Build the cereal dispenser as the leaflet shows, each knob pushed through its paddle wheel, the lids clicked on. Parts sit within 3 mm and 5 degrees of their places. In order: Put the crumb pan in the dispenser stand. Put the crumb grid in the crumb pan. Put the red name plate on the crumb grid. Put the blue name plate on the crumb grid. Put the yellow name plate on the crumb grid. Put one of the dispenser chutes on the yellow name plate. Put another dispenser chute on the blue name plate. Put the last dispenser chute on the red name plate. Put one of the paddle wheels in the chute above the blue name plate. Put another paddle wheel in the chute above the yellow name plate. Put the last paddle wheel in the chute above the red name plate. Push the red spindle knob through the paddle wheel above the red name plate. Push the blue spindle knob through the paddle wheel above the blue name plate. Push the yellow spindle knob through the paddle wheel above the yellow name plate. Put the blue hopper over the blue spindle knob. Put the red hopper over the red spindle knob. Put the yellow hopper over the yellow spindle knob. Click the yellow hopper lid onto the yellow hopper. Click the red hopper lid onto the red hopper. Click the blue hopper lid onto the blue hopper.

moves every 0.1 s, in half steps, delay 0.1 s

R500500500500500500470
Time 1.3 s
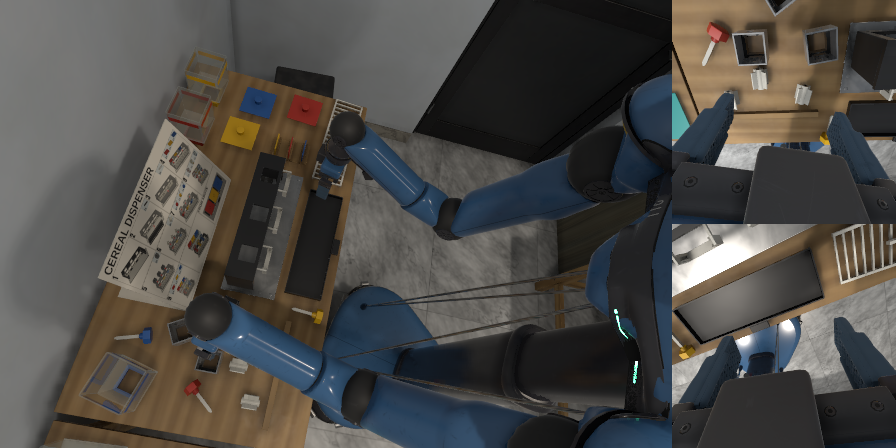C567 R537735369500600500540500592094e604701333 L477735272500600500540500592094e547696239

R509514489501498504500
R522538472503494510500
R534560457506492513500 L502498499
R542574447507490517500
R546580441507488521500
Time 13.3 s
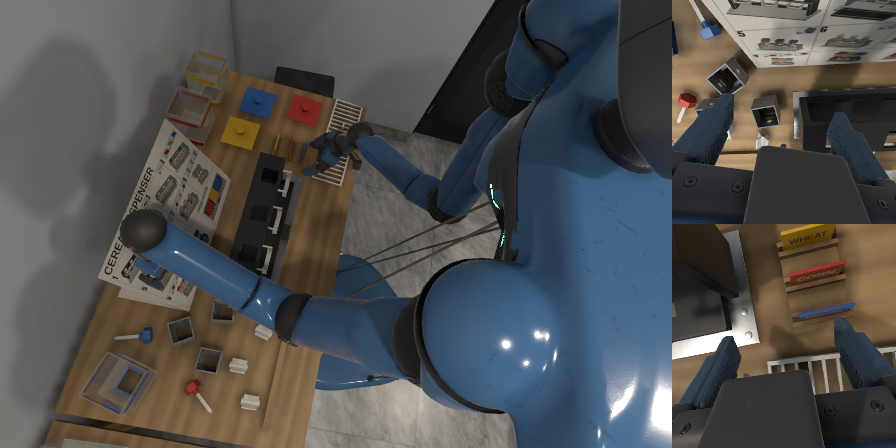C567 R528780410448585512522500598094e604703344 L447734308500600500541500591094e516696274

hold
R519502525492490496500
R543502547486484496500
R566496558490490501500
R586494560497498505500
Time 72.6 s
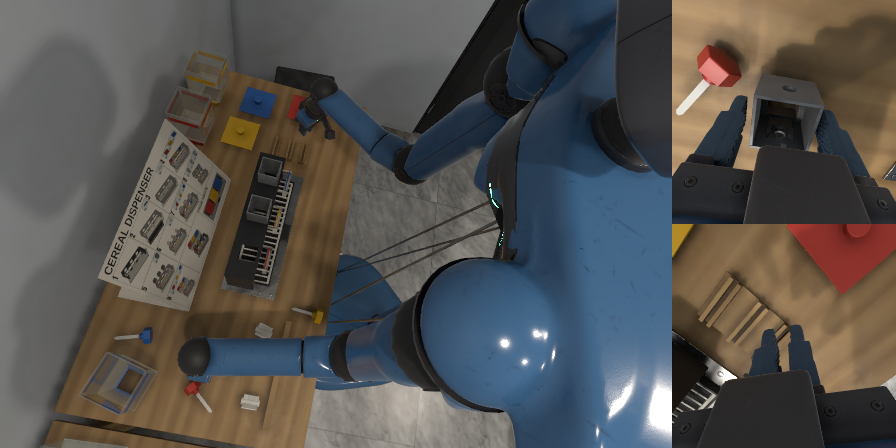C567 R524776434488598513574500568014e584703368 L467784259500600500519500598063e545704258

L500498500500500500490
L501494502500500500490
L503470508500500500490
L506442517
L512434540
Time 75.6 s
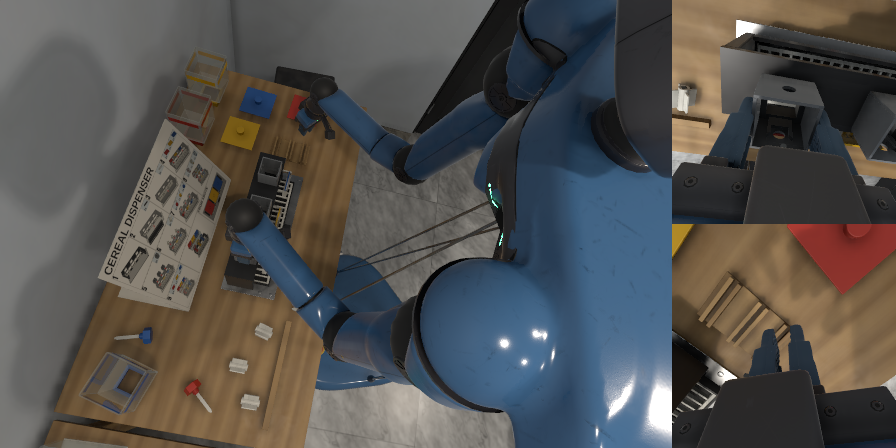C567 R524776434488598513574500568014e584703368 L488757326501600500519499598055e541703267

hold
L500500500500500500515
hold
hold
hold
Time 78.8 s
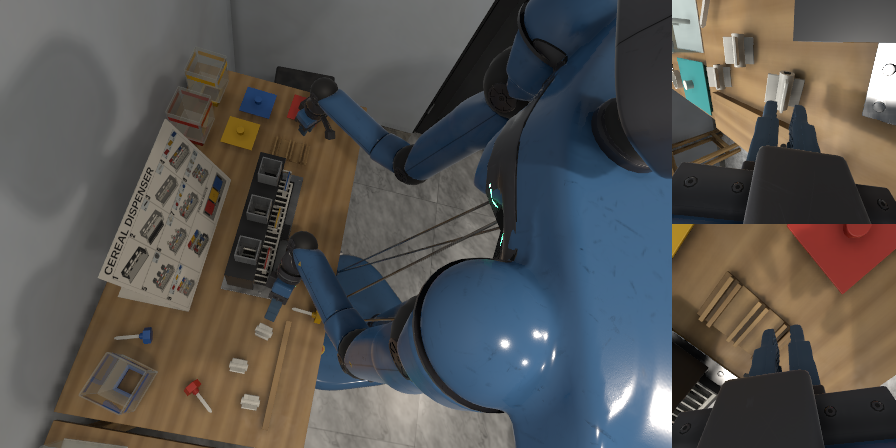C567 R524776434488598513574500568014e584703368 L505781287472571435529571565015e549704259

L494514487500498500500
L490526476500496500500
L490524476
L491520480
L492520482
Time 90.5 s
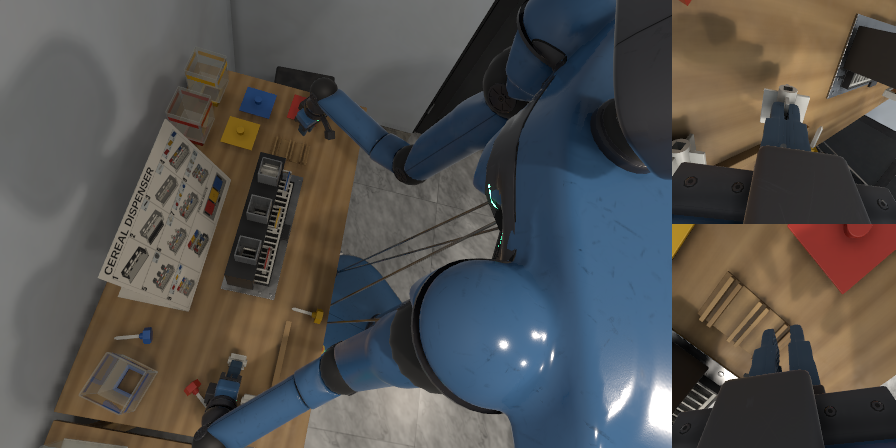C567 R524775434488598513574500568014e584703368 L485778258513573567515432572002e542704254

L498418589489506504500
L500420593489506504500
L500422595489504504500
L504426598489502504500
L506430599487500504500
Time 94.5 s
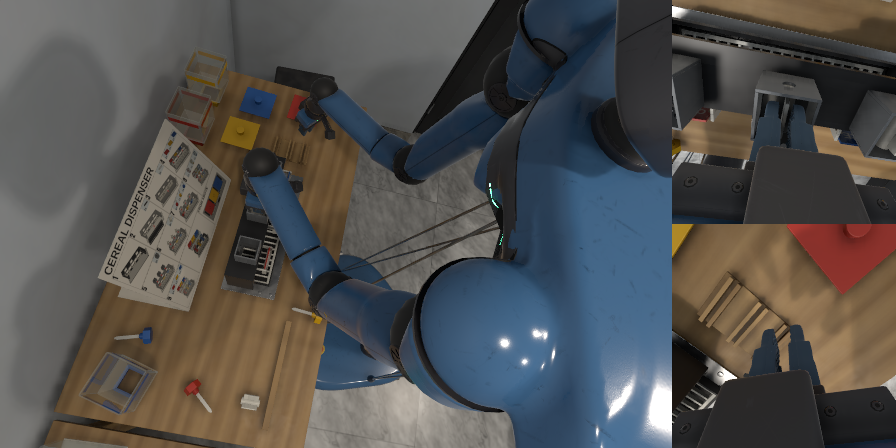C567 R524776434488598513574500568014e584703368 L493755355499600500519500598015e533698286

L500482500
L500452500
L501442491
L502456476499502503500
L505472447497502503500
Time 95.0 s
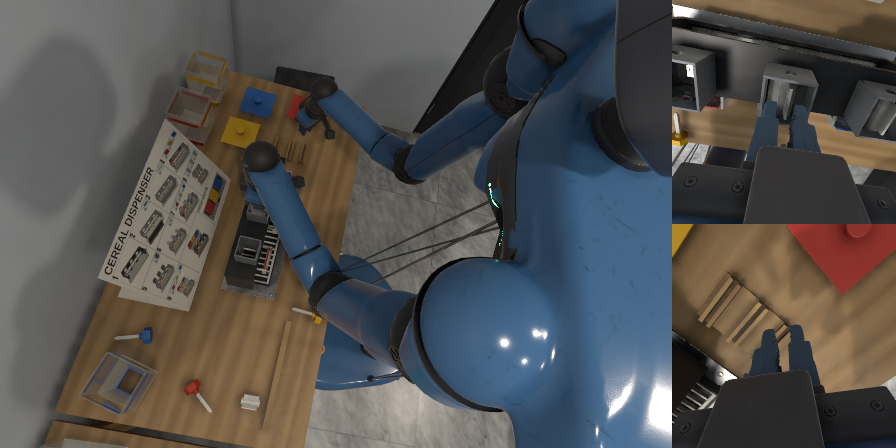C567 R524776434488598513574500568014e584703368 L493745354499600500519500598015e533698286

L508484417494502506500
L508494394491502510500
L508500379487502513500
L510510374482502515500
L510522372476500517500
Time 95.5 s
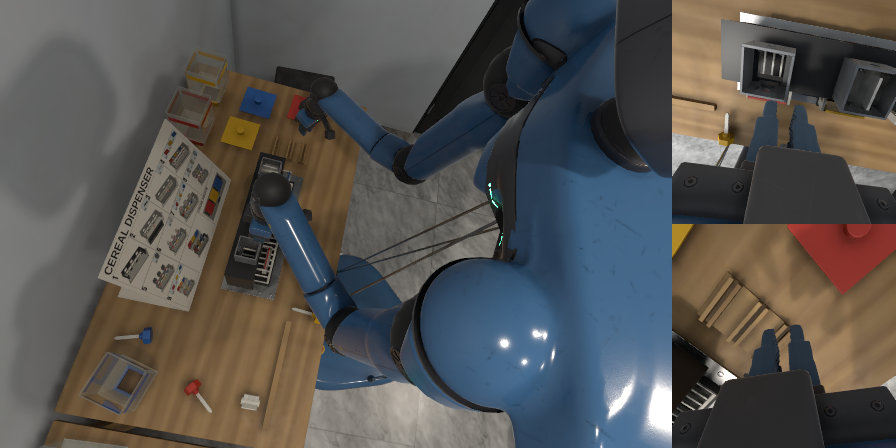C567 R524776434488598513574500568014e584703368 L495743328490599492521510597015e542703270

L508534375472500516500
L510544379470500512500
L513550382470498510500
L513554382470498510500
L512554384470500510500
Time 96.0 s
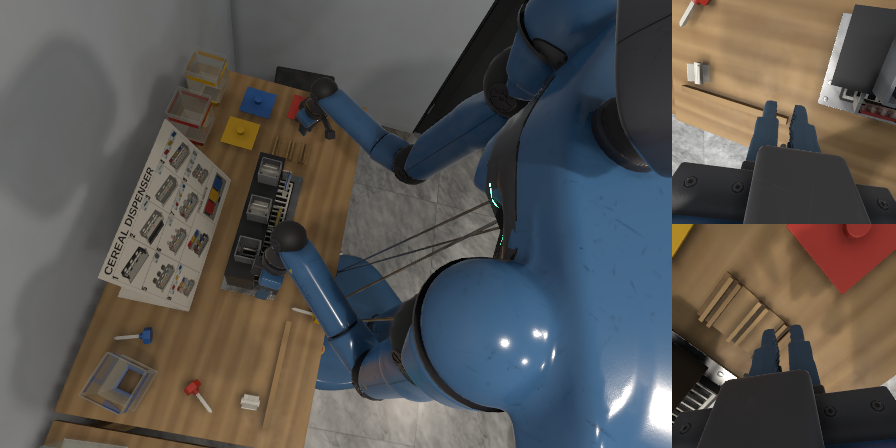C567 R524776434488598513574500568014e584703368 L498754294478592467517537591015e555703250

L512554386471500508500
L510554387471500508500
L506554386472502510500
L503556389473502509500
L501558392475502508500
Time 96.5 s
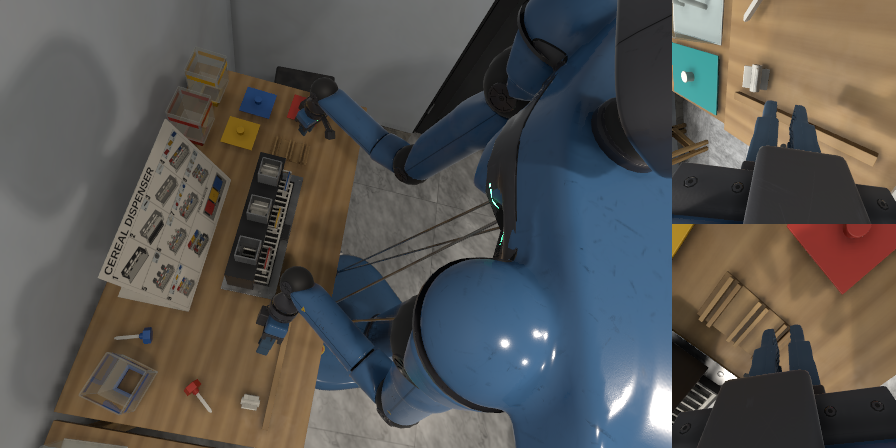C567 R524776434488598513574500568014e584703368 L500769262471577444514562578015e566700238

L498552406481502506500
L490546434489502504500
L489532461
L495514485
hold
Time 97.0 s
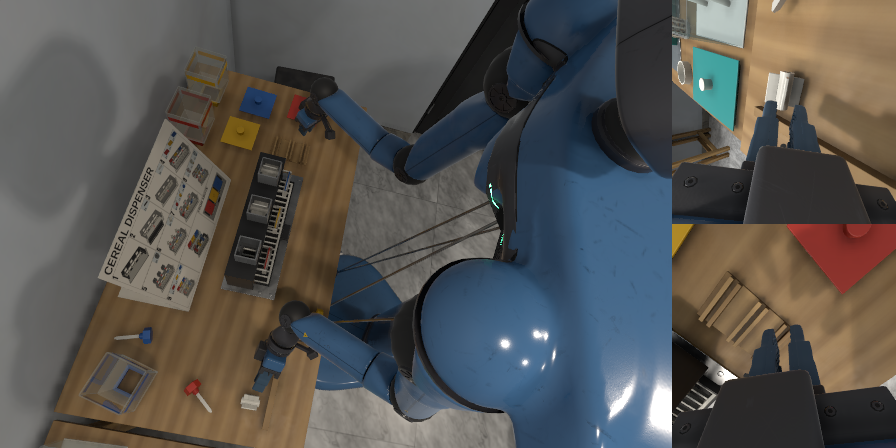C567 R524775434488598513574500568014e584703368 L499781243468569435512571569015e573699241

hold
L492512490
L486524477
L486526477
L489522480
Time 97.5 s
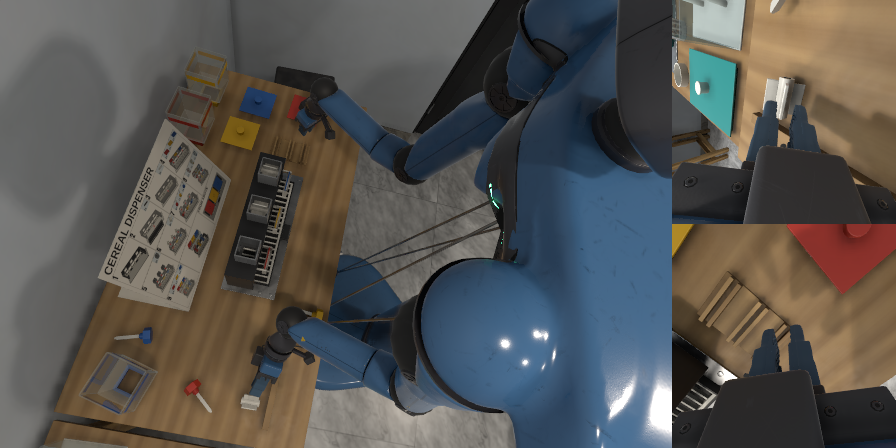C567 R524775434488598513574500568014e584703368 L497784240468569435512571570015e573700243

L492520482
L492516482
L494510489
hold
hold
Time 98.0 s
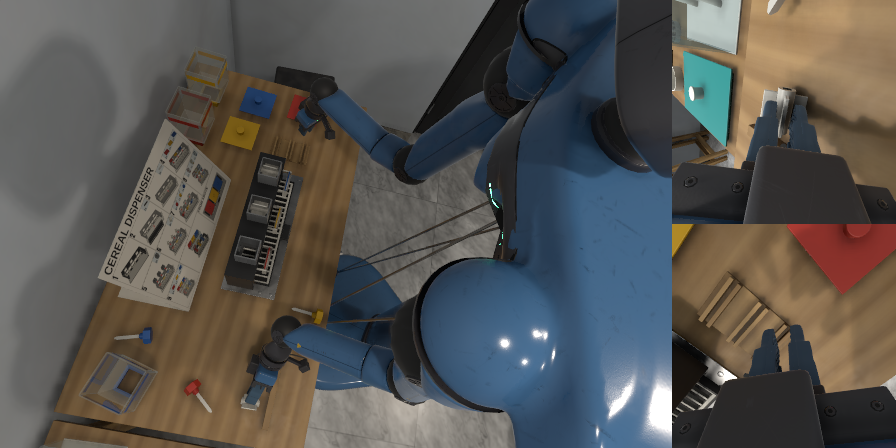C567 R524776434488598513574500568014e584703368 L495789236468569435512571570015e573700248

hold
L500500500500500500485
hold
hold
hold
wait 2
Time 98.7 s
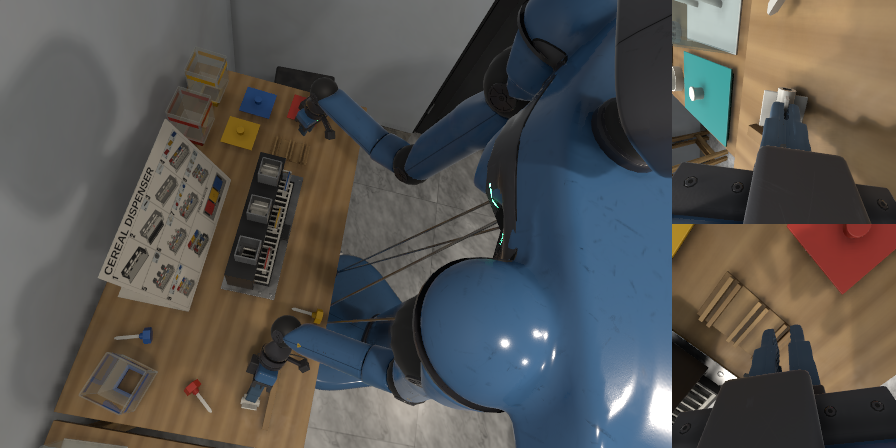C567 R524776434488598513574500568014e584703368 L495789236468569435512571569002e573700248

L499484504
L500454513504500499500
L499438534510500499500
L496442563516500497500
L490444590521500495500
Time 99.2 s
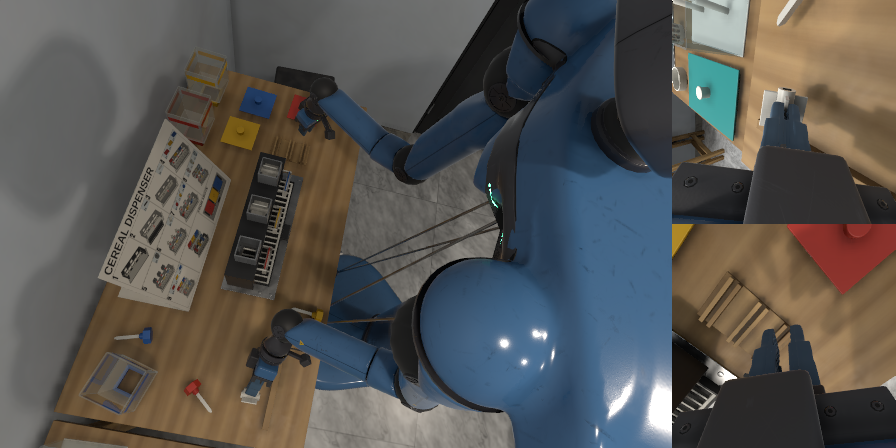C567 R524776434488598513574500568014e584703368 L495779242468573439513567573002e576699245

L488442609527500493500
L488442620529500492500
L488440622530500494500
L490438621532500494500
L490438621532500494500
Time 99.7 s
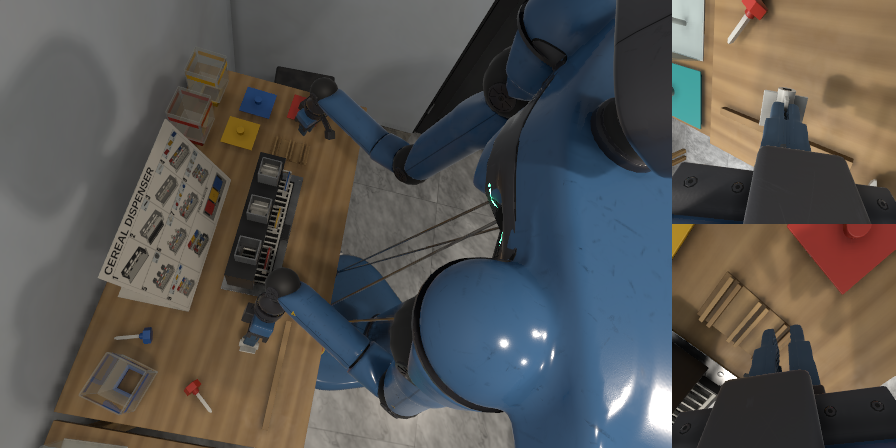C567 R524776434488598513574500568014e584703368 L492761276473589463517542589002e566701243

L488438622532500494500
L488438622532500494500
L487436623530500494500
L489436624530500494500
L490444613528500495500
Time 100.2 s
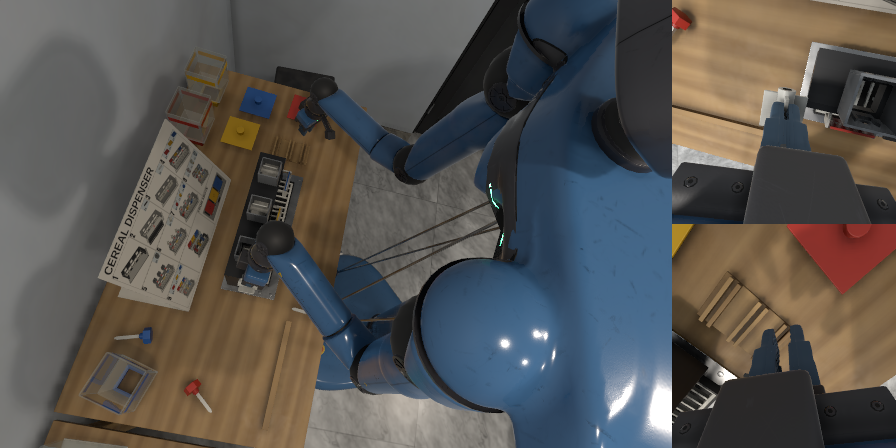C567 R524776434488598513574500568014e584703368 L489745306477596487518518597002e555704252

L491456594524500496500
L494480570518500498500
L496510539512500498500
L499522517
hold
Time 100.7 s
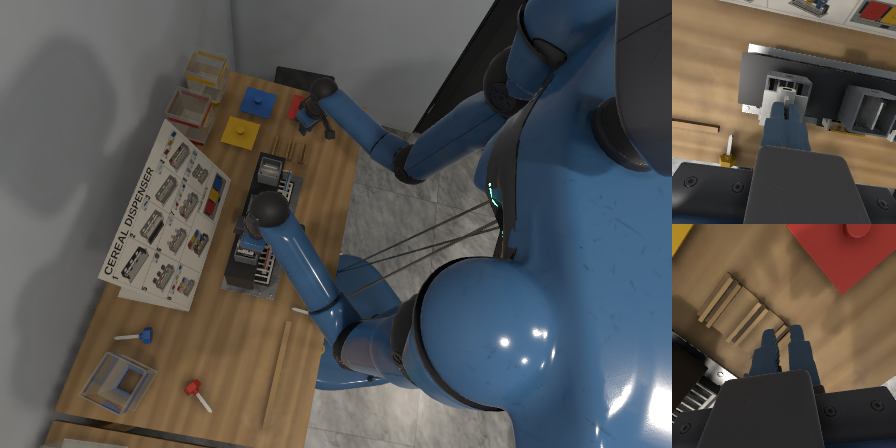C567 R524776434488598513574500568014e584703368 L487740325480598503519501598002e546704262

L500502500
hold
hold
L499502503
L499508503499500503500
L498516501
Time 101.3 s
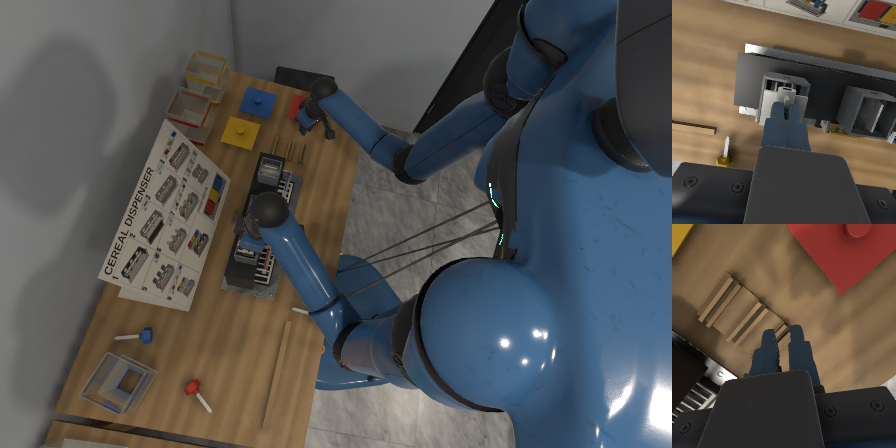C567 R524776434488598513574500568014e584703368 L487742326479598503519501598002e546704262

L500524500
L502526499
L502526499
L500526500
L500526500
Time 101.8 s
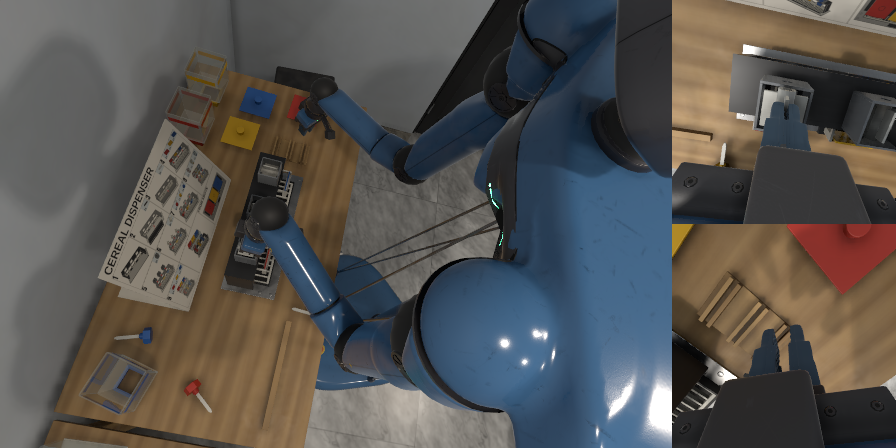C567 R524776434488598513574500568014e584703368 L487749326479598503519501598002e547704261

L500526500
L502524499
L502514499
hold
hold
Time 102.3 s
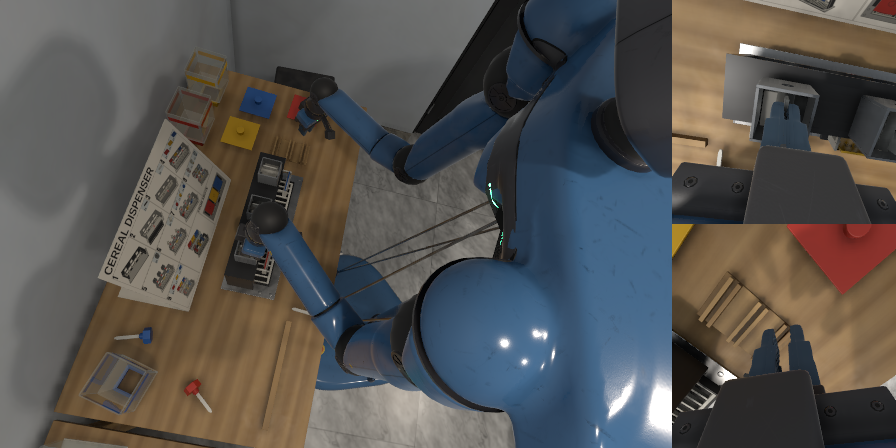C567 R524776434488598513574500568014e584703368 L487754326479598503519501598002e548704261

L500500500500500500513
hold
hold
hold
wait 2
L502494499
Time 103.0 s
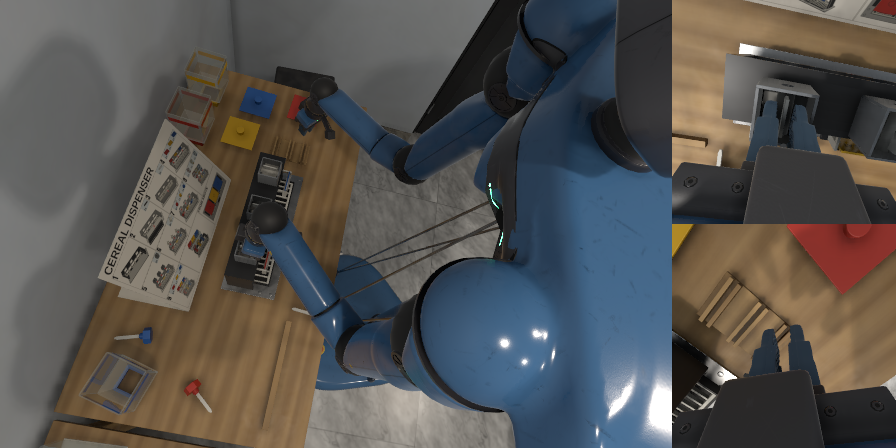C567 R524776434488598513574500568014e584703368 L487754326479598503519501598015e548704261

L506468498
L511446496
L510462499
L502488499
hold
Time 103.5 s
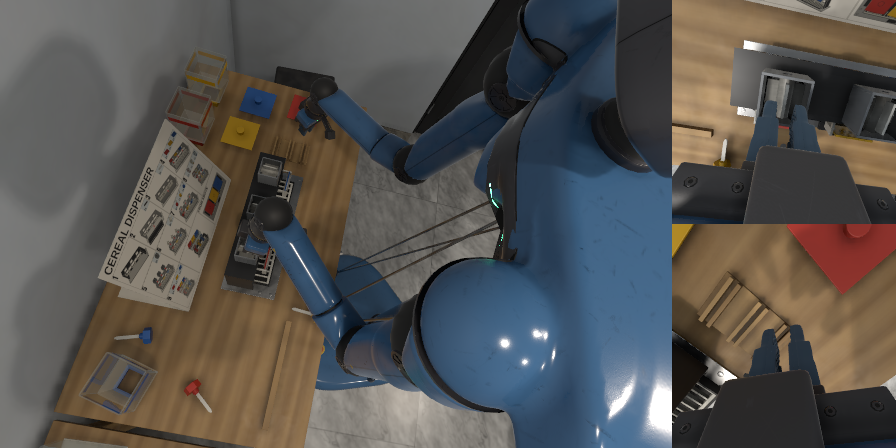C567 R524776434488598513574500568014e584703368 L489746326479598503519501598015e548704260

L500500500
L499498498499500498536
L497486486499502498500
L493476467499504498500
L483480436497508497500
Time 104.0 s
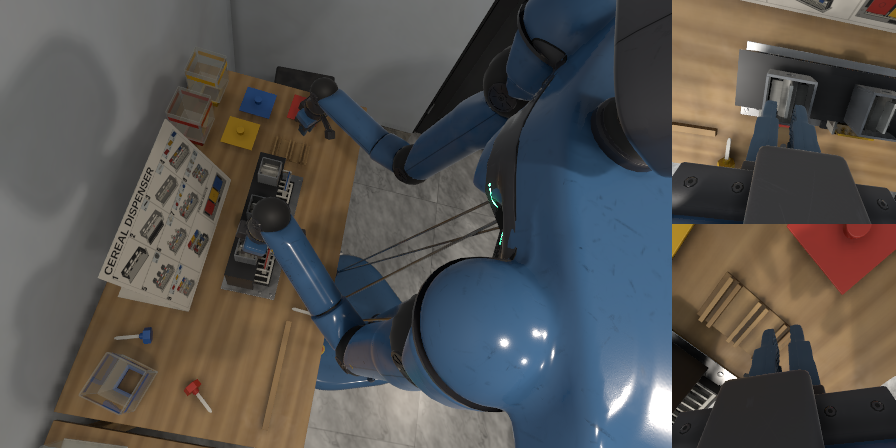C567 R524776434488598513574500568014e584703368 L488743322480598503520501598023e548704260

L470488411496510495500
L463502396497516492500
L457516390497520492500
L457530390496524493500
L458542394495526491500
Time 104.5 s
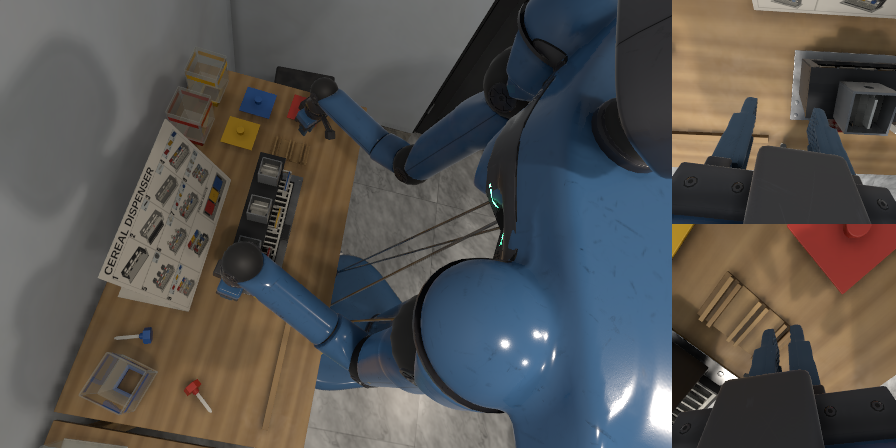C567 R524775434488598513574500568014e584703368 L478745294487599503537502593051e554704256

L459550396494528489500
L459552396494530489500
L458554396492530490500
L457558398492528490500
L458560400493526492500
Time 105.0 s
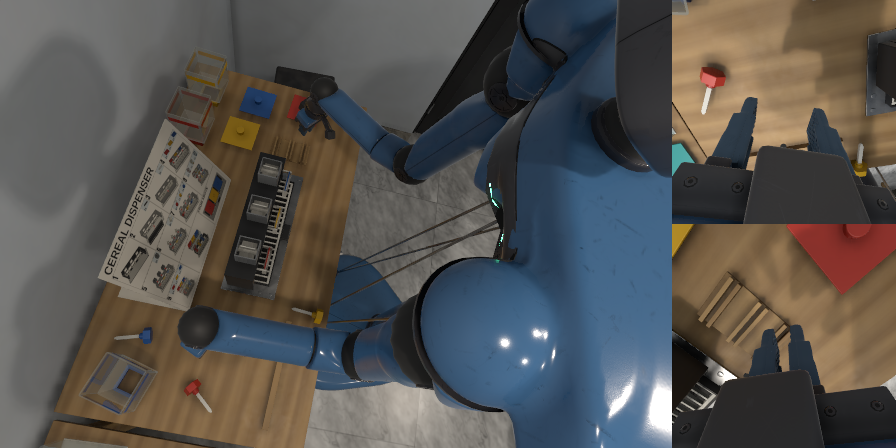C567 R524776434488598513574500568014e584703368 L467758269498600501558500581051e549704258

L459562402494524494500
L462562412494522496500
L469562426495518497500
L480560452496512499500
L489554474
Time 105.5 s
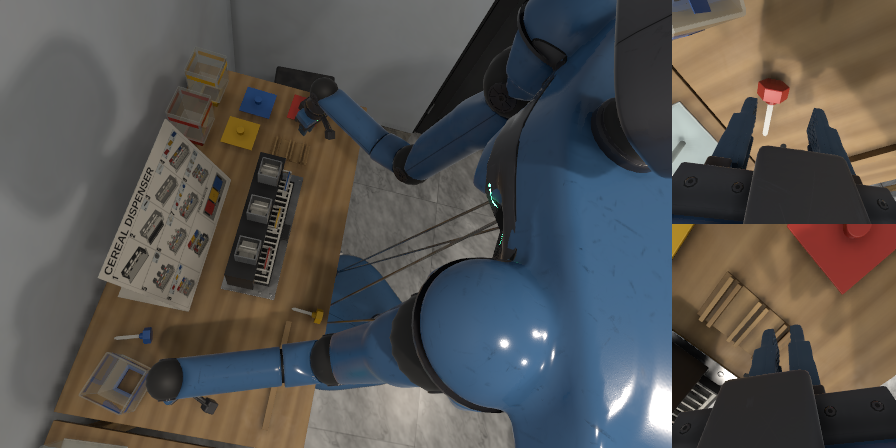C567 R524776434488598513574500568014e584703368 L458776245503600498573499568051e535703256

L497534491498502501500
hold
hold
hold
L502518499
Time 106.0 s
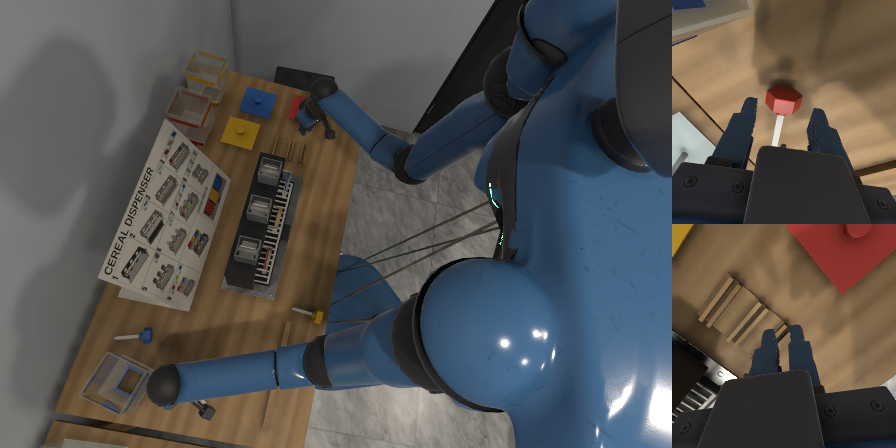C567 R524776434488598513574500568014e584703368 L457782243503600497575500567051e532702256

L502536499
L501538497
L499530498
L500528500
L502526499
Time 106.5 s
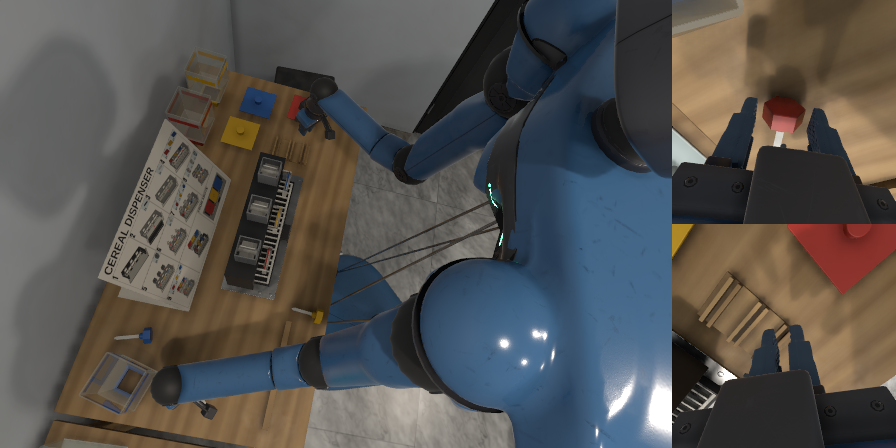C567 R524776434488598513574500568014e584703368 L457790243503600497574500567051e529702255

L502514499
hold
L500500500
hold
L500500500500500500460
L500500500500500500460
L500498500500500500460
hold
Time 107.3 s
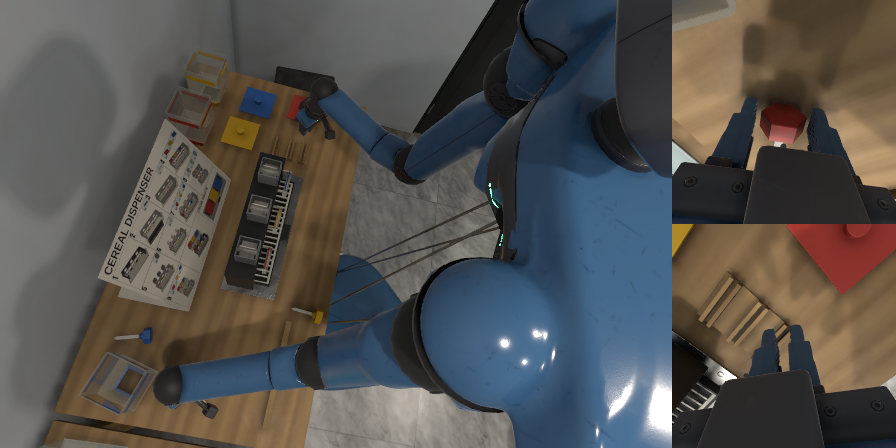C567 R524776434488598513574500568014e584703368 L457793243503600497574500567051e528701255

L500500500500500500460
hold
L500494500
L504472505501504502500
L513452513501512502500
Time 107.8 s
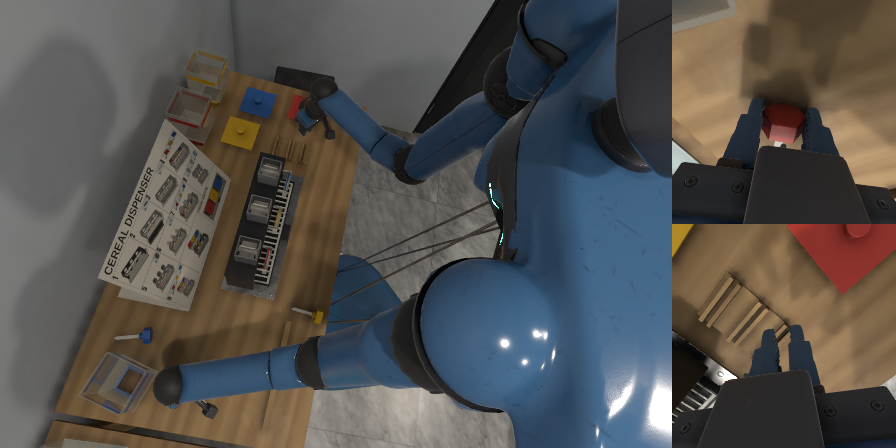C567 R524776434488598513574500568014e584703368 L457792243503600497575500566040e530702255

L530452532500530500500
L547462552500550500500
L563468574500568500500
L574468587502580499500
L579466591502586499500
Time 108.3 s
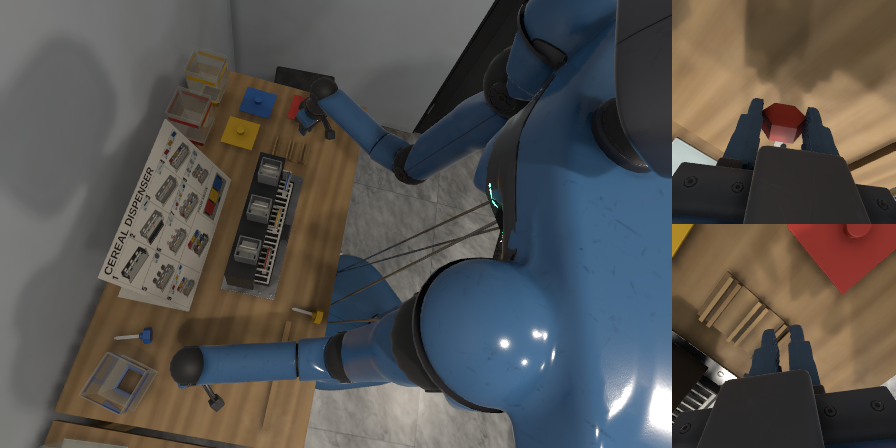C567 R524776434488598513574500568014e584703368 L467781254500600496594501535040e545704258

L580466593502588499500
L580466593503588497500
L580468593503586497500
L580468593504588499500
L582466593503588497500
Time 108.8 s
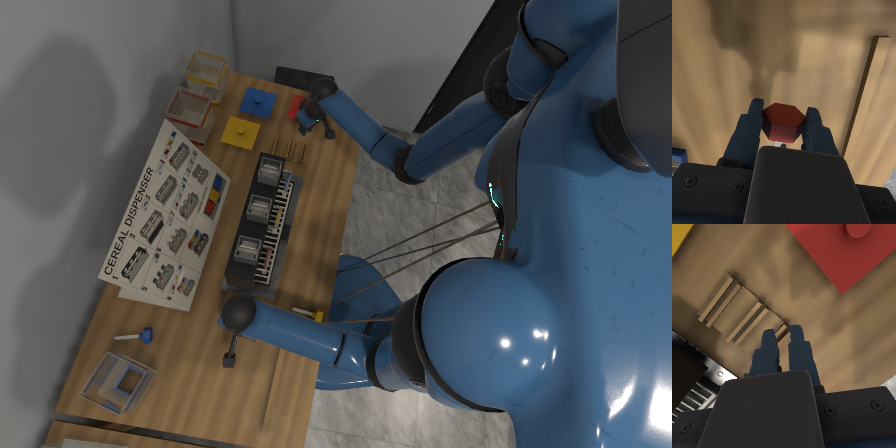C567 R524776434488598513574500568014e584703368 L489772280498600497589500455040e564703253

L583466595503588497500
L583466595503588497500
L580466593501586497500
L577468590501584496500
L562474576501572496500
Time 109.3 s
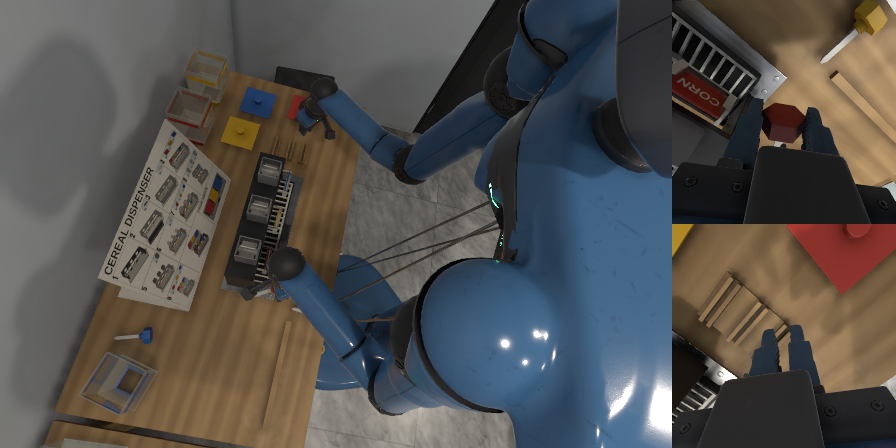C567 R524775434488598513574500568014e584703368 L511762305498600500527500404040e562702243

L539482561501554497500
L508494542501534497500
L483504525501518497500
L482504510
hold
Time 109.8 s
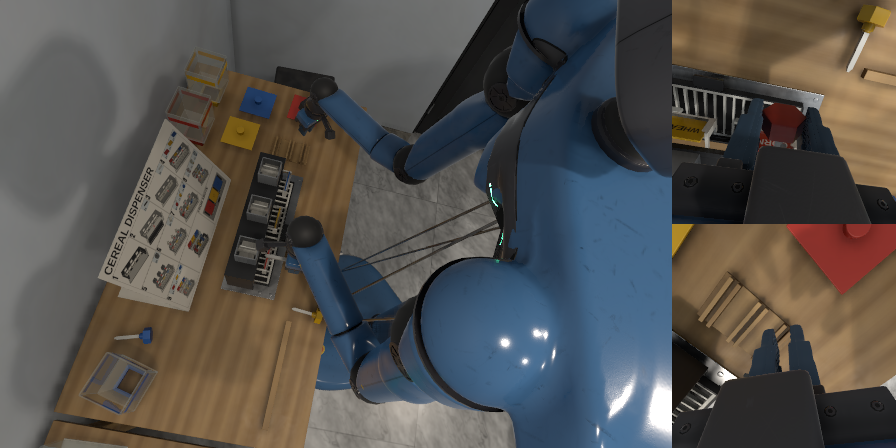C567 R524776434488598513574500568014e584703368 L517759320500600501482501402040e554703249

L500500500
hold
hold
hold
L496500501497502499500
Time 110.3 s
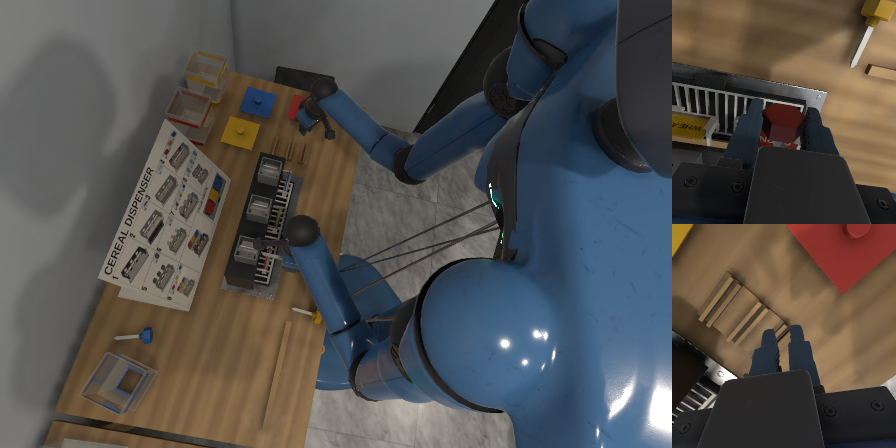C567 R524776434488598513574500568014e584703368 L517759320500600501482501402040e554703249

L490498501495504497500
L482498504495504497500
L478500503
L476500504
L474498505
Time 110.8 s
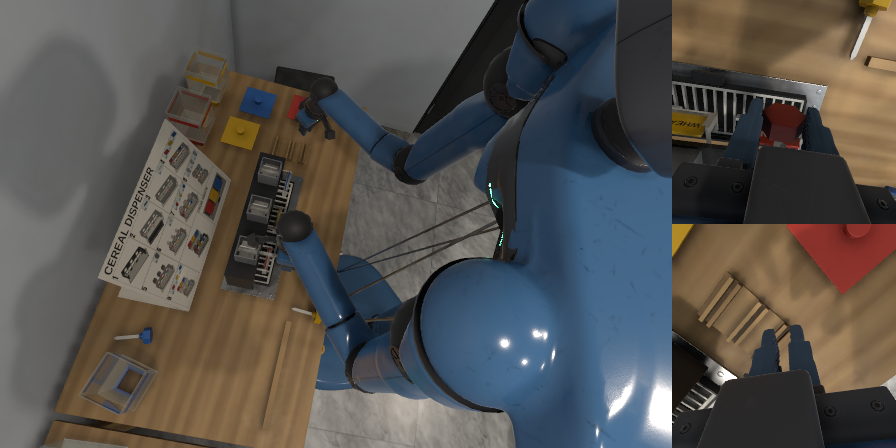C567 R524776434488598513574500568014e584703368 L513759321502600498480498402040e552704253

L474498505
L474500505
L474500505
L474500505
L475500506
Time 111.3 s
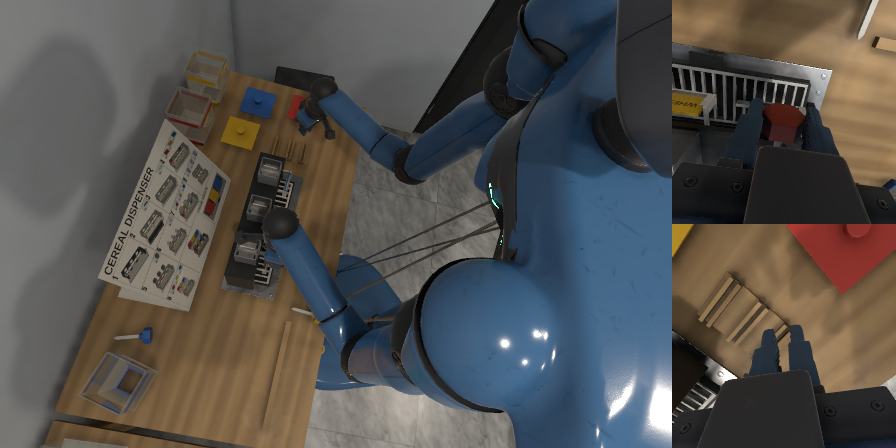C567 R524776434488598513574500568014e584703368 L506759322502600498480498402040e550704257

L474500505
L474500505501500502500
L476500504501500504500
L486500503
hold
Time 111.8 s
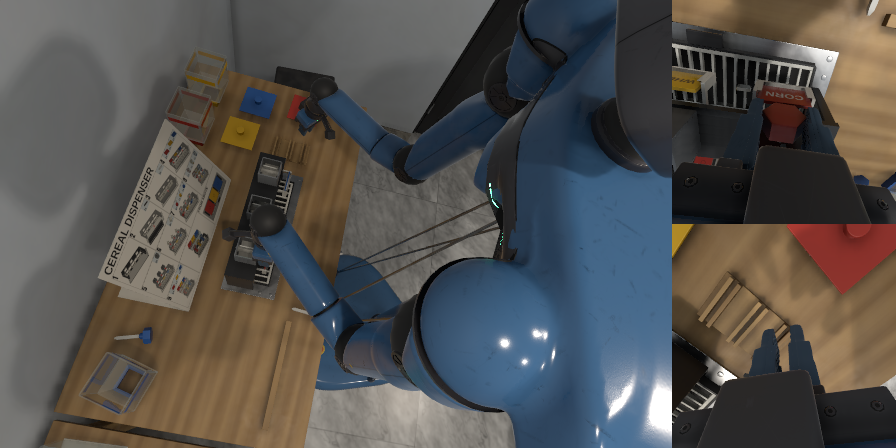C567 R524776434488598513574500568014e584703368 L499759324500600498480498402040e547704261

hold
L498500501501500502511
hold
hold
hold
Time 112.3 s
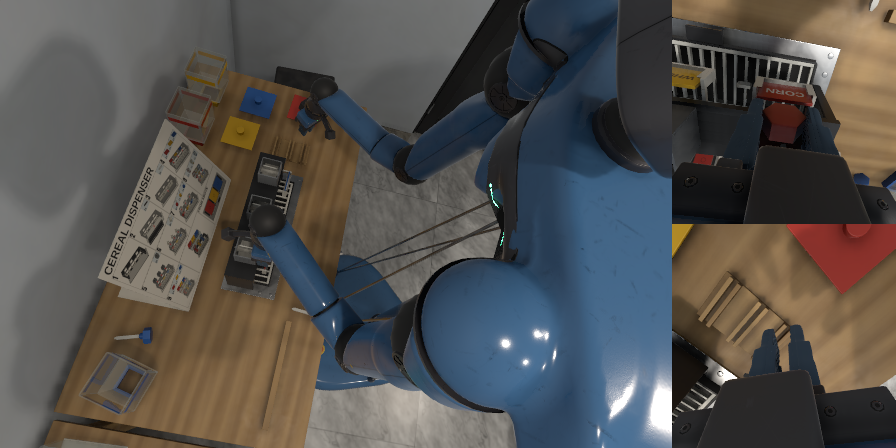C567 R524775434488598513574500568014e584703368 L499759324500600498480498402041e547704261

hold
hold
L506480498
L512450498
L514430497500494500500
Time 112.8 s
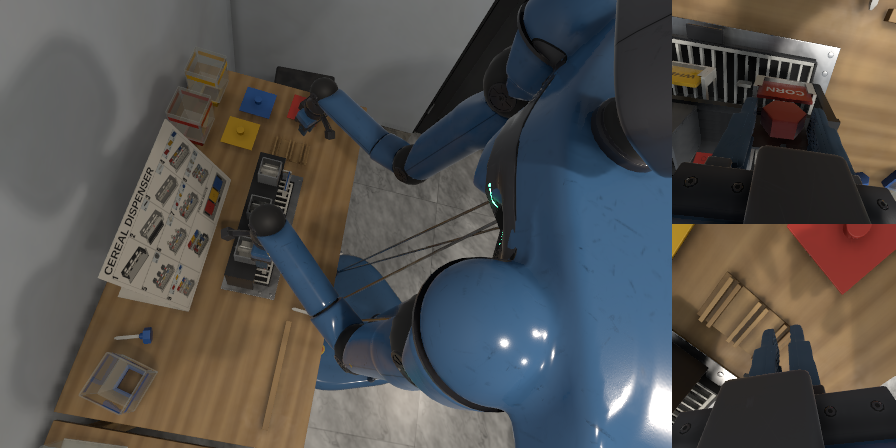C567 R524776434488598513574500568014e584703368 L499756324499600499480498402051e548704261

L511426494504484501500
L502432489509466501500
L491442480513442502500
L477458470513422502500
L463482458508412499500
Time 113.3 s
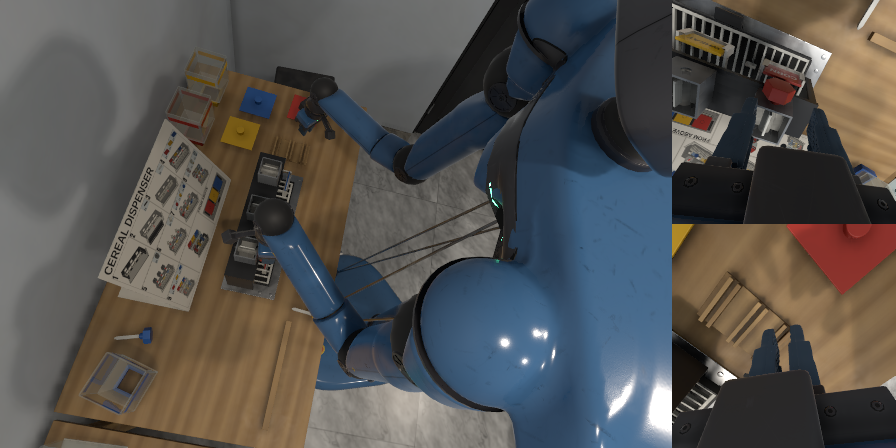C567 R524776434488598513574500568014e584703368 L500739321497600505507505400051e549704259

L450502451504406494500
L443516450503402491500
L438526449503400491500
L435532450503400491500
L431536452506400492500
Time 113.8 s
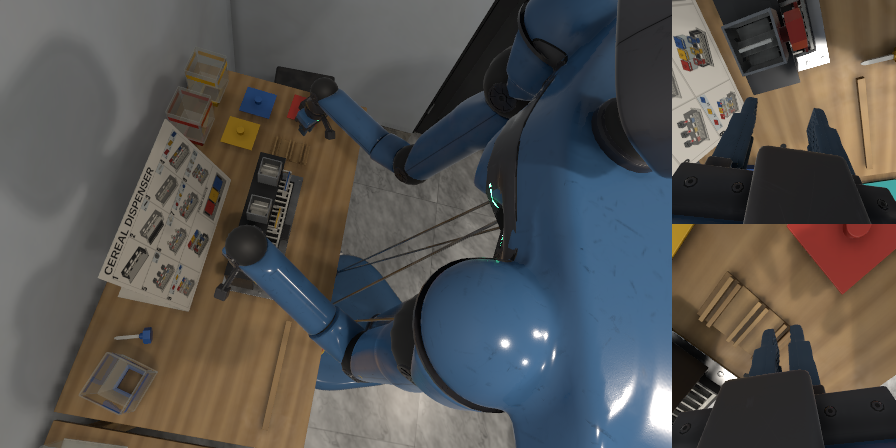C567 R524776434488598513574500568014e584703368 L486740308497600508583507445051e550704258

L427540453507400496500
L423544454508400497500
L419548454508400499500
L414552451507400502500
L407556451506400504500
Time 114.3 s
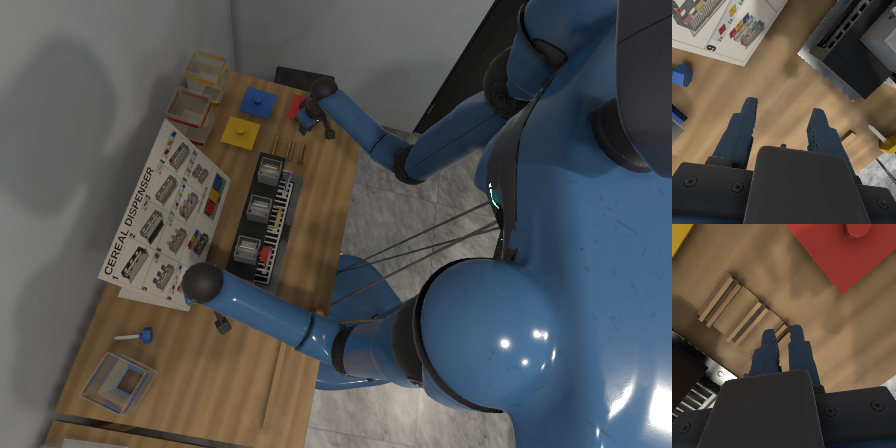C567 R524775434488598513574500568014e584703368 L463753293493599511589501547051e541704261

L405560450506400506500
L404564448505400509500
L407564449503404509500
L413564454503414509500
L429564465501434508500
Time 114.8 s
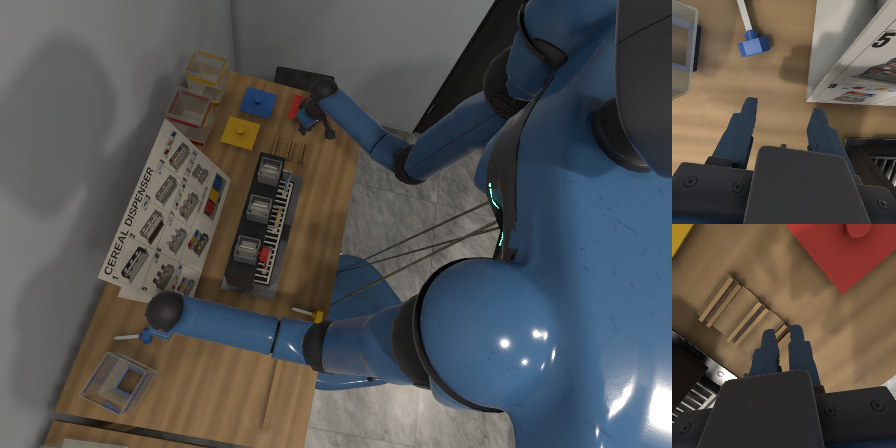C567 R524775434488598513574500568014e584703368 L438770279480598503515500599051e525701263

L453562480500462506500
L476544491499484504500
L492518496
hold
L501498502500500500500
